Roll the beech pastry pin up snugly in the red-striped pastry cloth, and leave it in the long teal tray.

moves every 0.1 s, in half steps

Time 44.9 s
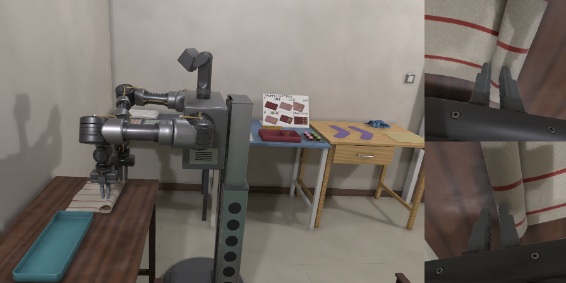C519 R401692629500600500400500498012e393595682 L391693584501600500600499502013e401596531

hold
R497508499 L500494500
R490518499e500506496 L499484498e501478502
R469514500 L497484499e501480502
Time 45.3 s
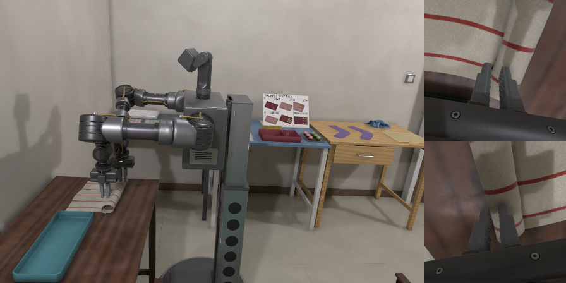C519 R400693629500600500400500498012e393596682 L391692584501600500600499502012e401594531

R448504499 L496490500
R436504499 L494494501
R432504500 L491498501
R432506500 L496506500
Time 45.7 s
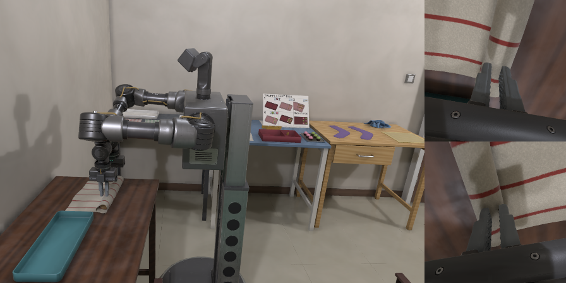C519 R386693628501600500400501498012e393595682 L390690584500600500600500502012e401593531

R438504498 L500514500
R460492499 L500518500
R484478501 L494518499
R497478499 L474510500
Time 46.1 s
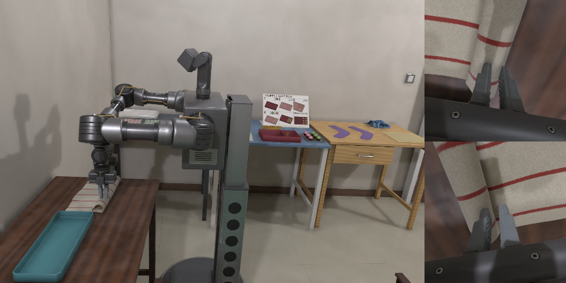C519 R379691628501600500400501498012e393594681 L389693583500600500600500502012e401595531

R502488499 L452504499
R500496500 L435504498
L431502498
R498506501 L432506497
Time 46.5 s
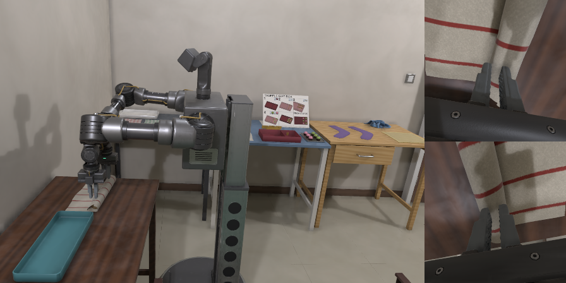C519 R380690628500600500400500498012e393593681 L376693583501600500600499502013e401596534

R500514500 L440504497
R500518500 L461492498
R494518499 L484478501
R476510499e500500488 L497476499
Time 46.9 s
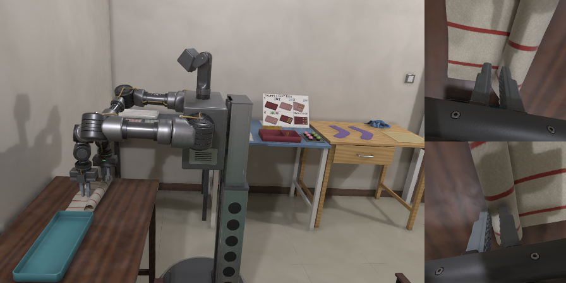C519 R378693628500600500400500498012e393596680 L369691583501600500600499502012e400595538

R452504499 L502488499e501488502
R436504499 L500496500
R431504498
R433504499 L500508500
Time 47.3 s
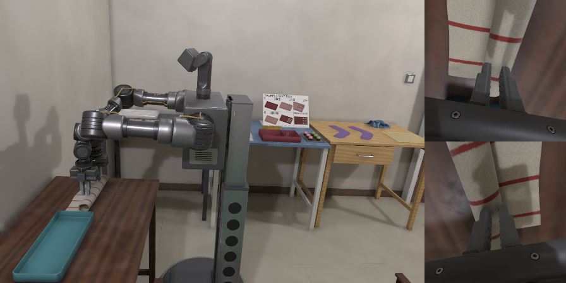C519 R366693628501600500400501498012e393595676 L370690583500600500600500502012e400594538

R441502499 L500514500
R461492498 L499518498
R483478499 L494516499
R498478501 L474510500
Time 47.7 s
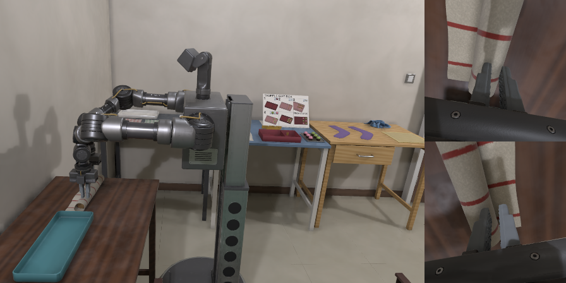C519 R359691628501600500400501498012e393595671 L368693583500600500600500502012e400596538

R501486502 L451504500
L436504499
R497500499 L432504500
R499508498 L433508499
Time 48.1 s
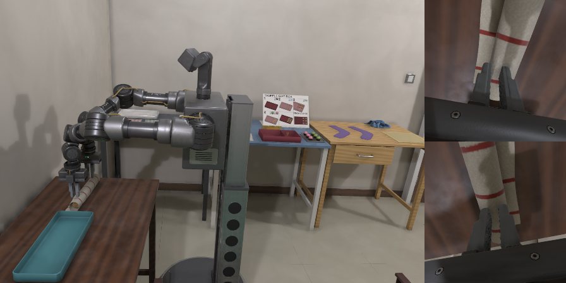C519 R359690628500600500400500498012e393594672 L356693583501600500600499502012e400598547

R500514500 L438508498
R500518500 L460492499
R496516500 L484478501
R480510498 L497478499
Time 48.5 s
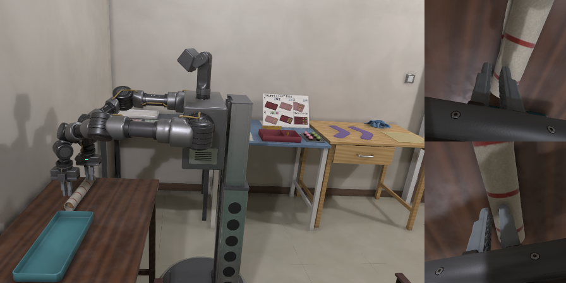C519 R358693628500600500400500498012e393596671 L349691583501600500600499502012e400600556

R464502499 L502488499
R452504499 L499496498
R450504498 L497498499
R450502498501500502500 L498496501
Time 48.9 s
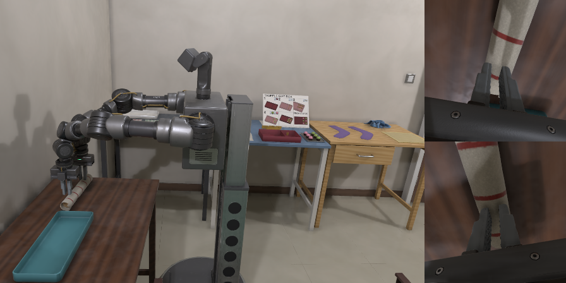C519 R349693628500600500400500498012e393598664 L349690583500600500600500502012e400599555

R454496502500500504500 L500494504500500500527
R475472525 L501488528499500503500
R499446555 L497482553500500504540
R516440587500500500500 L498482574499500506529
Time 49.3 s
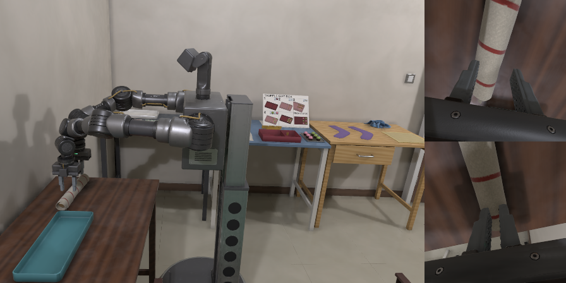C519 R345686635499600500400499498012e393595666 L348687589498600500600502502050e401598559

R525456602499500498500e501450612 L499486578499500506533
R527464608e509452614 L498492577
R525468598501500497500 L494494567500500504500
R516480561 L498496543
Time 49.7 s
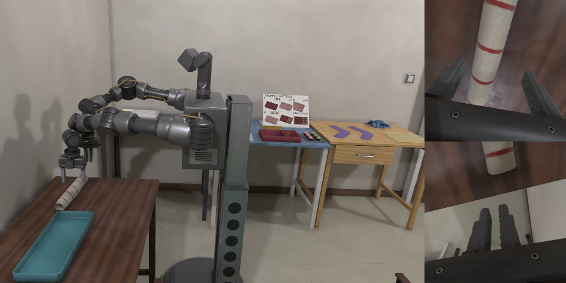C519 R350679656500600500400500498012e394586689 L348686605495600500600505502076e405600575

R507492524 L501498516
hold
hold
L500500500
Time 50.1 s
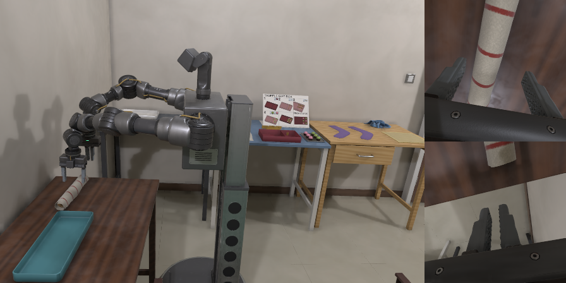C519 R350679656500600500400500498012e395585692 L348686605495600500600505502076e405600577

L498508504500502504500
L489534509499502514500
L484554508499502517500
L487556506500502512500
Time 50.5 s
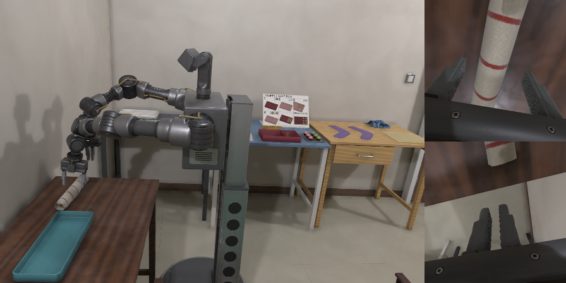C519 R350679657500600500400500498012e395585691 L346693606487599500599513501076e405603575

L490548504
L494542501e511538521
L496536500e511534521
L497520499e507520512
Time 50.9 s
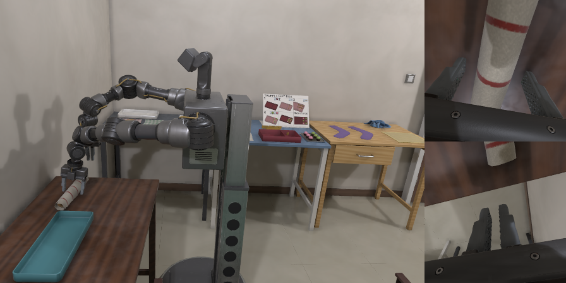C519 R350679657500600500400500498012e395585691 L345701607486599500599514500076e407611579

Le502506503
hold
L500500500500500500460
L500500500500500500460
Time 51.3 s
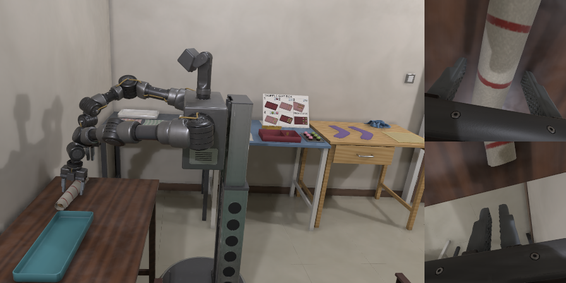C519 R350679657500600500400500498012e395585691 L344702607486599500599514501067e407612579

L501500502500500500460
L500498500500500500466
hold
hold
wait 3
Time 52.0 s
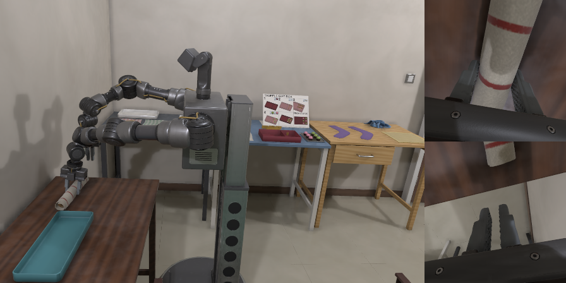C519 R350679657500600500400500498012e395585691 L344702607486599500599514501043e408612580

hold
L502498499
hold
hold
L500460500
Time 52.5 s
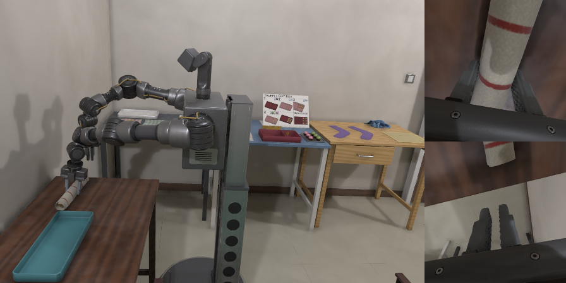C519 R350679657500600500400500498012e395585691 L345702607486599500599514501043e407612579

L501424497
L503412486
L512426469501500497500
L517450440e478440408
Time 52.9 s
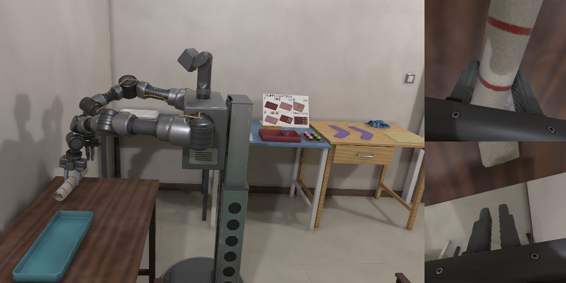C519 R350679657500600500400500498012e395585691 L345687604486599500599514501043e403599570

L524478413500498496500e479454386
L529496395501498494500e488470381
L533502386500498493500
L533502386
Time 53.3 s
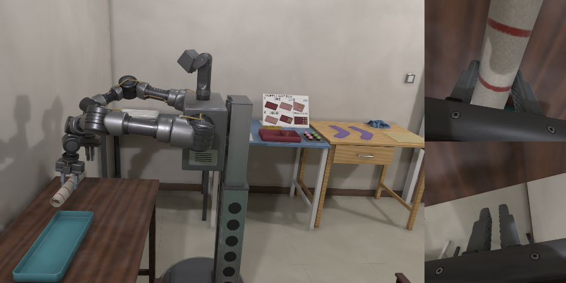C519 R350679657500600500400500498012e395585692 L351684584489599500599511502043e400592545

L534504387500500496500
L533504386500500493500
L533504386
L533504386500498496500e524492405
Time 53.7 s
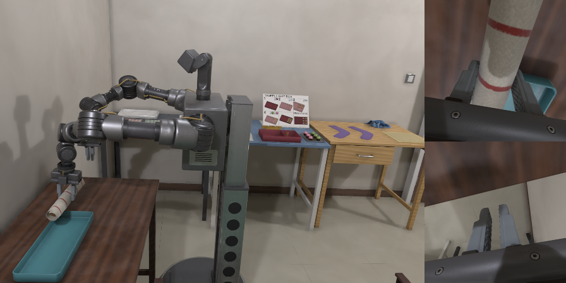C519 R350679657500600500400500498012e395585692 L357685560493600500600507502043e403590522

L533504386500498496500e528488412
L531502387500498496500
L534504387500498496500
L533502386499498494500
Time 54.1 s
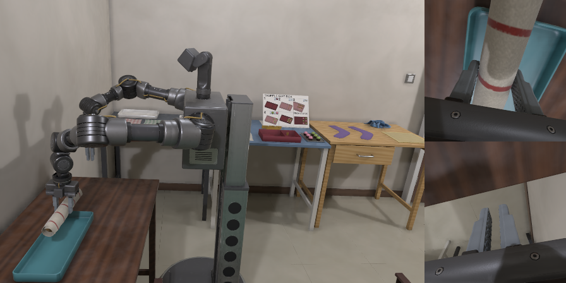C519 R350679657500600500400500498012e395585691 L364686536496600500600504503043e410589503

L533504386500500493500
L532504389501500494500e542498434
L531504394500498496500e542492442
L519500432
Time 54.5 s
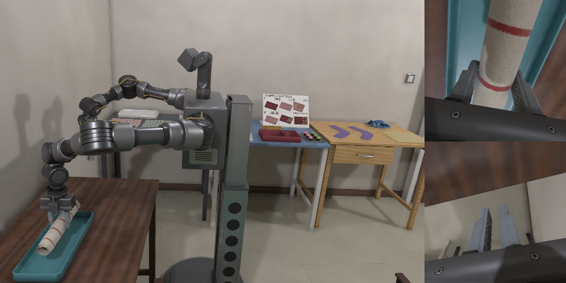C519 R350679656500600500400500498012e395585691 L370688513500600501600500504043e419588489

L508498474
hold
hold
hold
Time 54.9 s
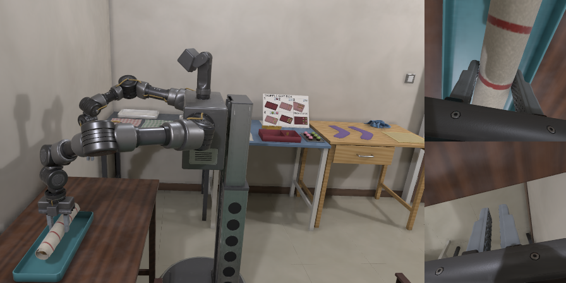C519 R350679657500600500400500498012e395585691 L371688510500600500600500504043e420588487

hold
L500532500
L500562500
L500566500
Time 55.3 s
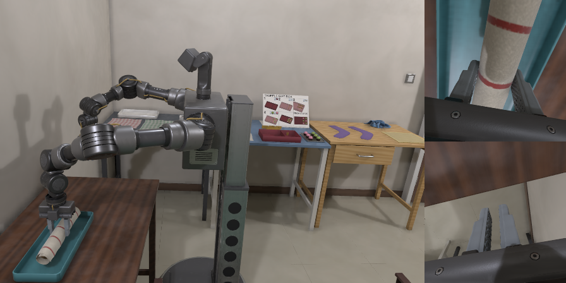C519 R351679657500600500400500498012e395585691 L371694510500600500600500504043e419592488

L498546501500500500527
L501522502
hold
hold
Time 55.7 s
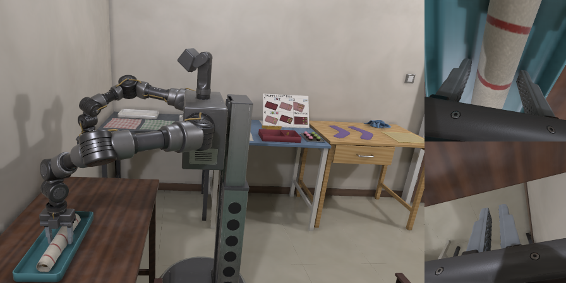C519 R350679657500600500400500498012e395585691 L371701510501600500600499504069e418597489

hold
hold
hold
hold
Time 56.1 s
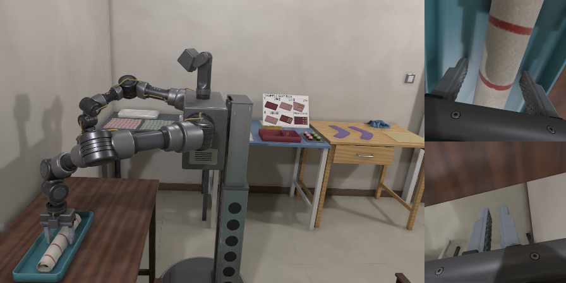C519 R350679657500600500400500498012e395585691 L371701510501600500600499504070e418597489

L500464500
L500432500
L504416500
L516420499500500500500e522444482
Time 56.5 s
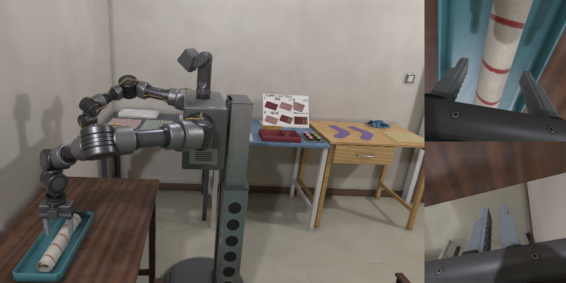C519 R350679657500600500400500498012e395585691 L371690510500600500600500504070e420590487

L532420502
L550424502
L564424501
L567430501
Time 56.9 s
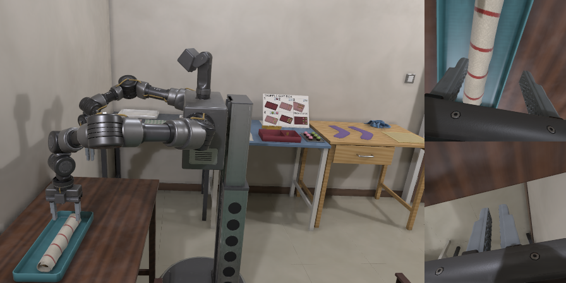C519 R350679657500600500400500498012e395585691 L380673510500600500600500504070e428579480

L545456501
L519484500
hold
hold
